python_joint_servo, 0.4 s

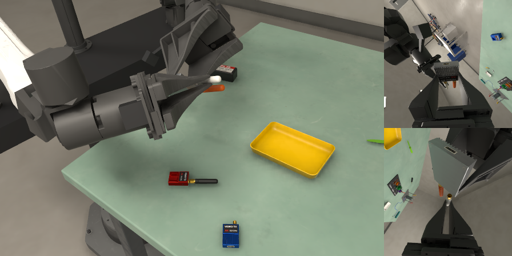R joints 7 46 76 -41 34 72, 623 -68 275, 46 89 9, -43 13 89, 8. L joints 29 29 94 -22 79 55, 559 -61 241, 74 -64 -19, 24 51 -82, 45. Camera 957 -336 566, -61 44 -66, 64 76 -9
right.servo_j([0.119, 0.801, 1.320, -0.711, 0.601, 1.248])
right.gripper.move(0.008)
left.servo_j([0.514, 0.505, 1.633, -0.376, 1.373, 0.957])
left.gripper.move(0.045)

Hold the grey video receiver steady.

right.servo_j([0.119, 0.785, 1.353, -0.724, 0.602, 1.249])
right.gripper.move(0.000)
left.gripper.move(0.035)
